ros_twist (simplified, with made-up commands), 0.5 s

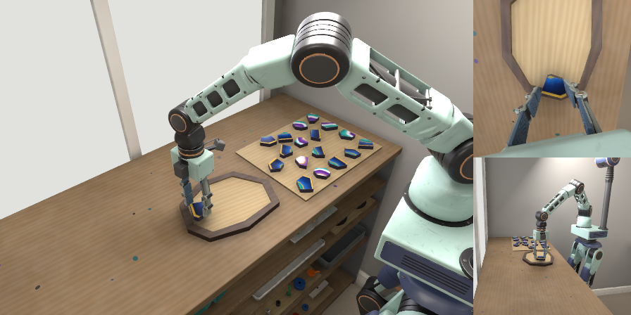R 558 227 63, 0 0 -100, -100 4 0, 57. Base. Camera 41 708 754, 49 -63 -61, -79 -61 -1

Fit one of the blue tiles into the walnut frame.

twist: {linear: {x: -0.001, y: -0.007, z: -0.012}, angular: {x: 0.00, y: 0.00, z: 0.00}}
gripper: {position: 0.051}
cmd_vel: {linear: {x: 0.000, y: 0.000}, angular: {z: 0.000}}
